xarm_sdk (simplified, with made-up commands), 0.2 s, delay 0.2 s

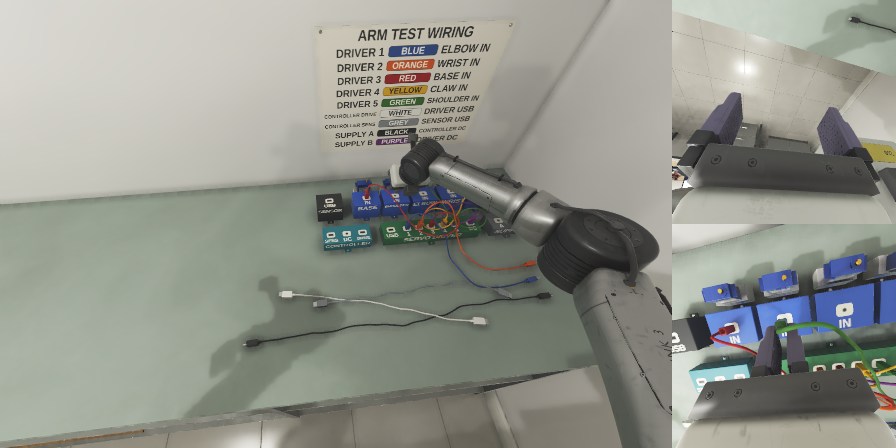R 747 -292 943, 46 -4 -89, -7 -100 0, 11. L 311 365 1218, 0 0 -100, 0 -100 0, 94. Base. Head -10 52. Camera 234 -13 1472, 61 -11 -79, -17 -98 0
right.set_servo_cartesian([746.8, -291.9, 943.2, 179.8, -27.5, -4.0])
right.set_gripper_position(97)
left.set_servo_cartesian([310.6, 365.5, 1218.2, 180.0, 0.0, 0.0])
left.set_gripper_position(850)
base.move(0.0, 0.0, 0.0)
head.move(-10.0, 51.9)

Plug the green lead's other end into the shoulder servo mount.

right.set_servo_cartesian([745.8, -292.6, 924.3, 179.7, -27.5, -4.0])
right.set_gripper_position(0)
left.set_servo_cartesian([310.5, 365.5, 1217.9, 180.0, 0.0, 0.0])
head.move(-9.9, 51.9)
